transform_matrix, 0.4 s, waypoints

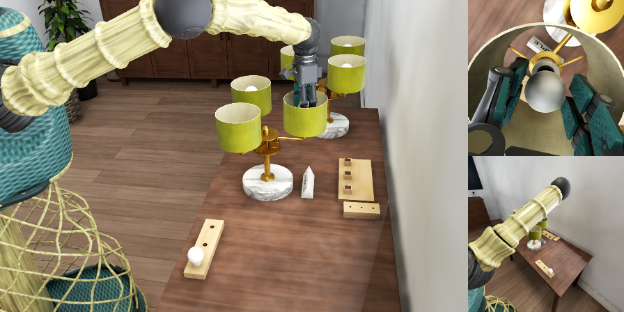R 867 -346 320, 0 0 -100, 30 96 0, 51. Base. Camera 144 -1369 937, 35 77 -53, 89 -46 -7
matrix: -0.955 0.295 0.002 0.867 0.295 0.955 -0.004 -0.346 -0.003 -0.003 -1.000 0.320; gripper: 0.051
base: 0.000 0.000 0.000

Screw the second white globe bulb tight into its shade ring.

matrix: -0.999 -0.046 -0.006 0.867 -0.046 0.999 -0.002 -0.345 0.006 -0.001 -1.000 0.319; gripper: 0.040
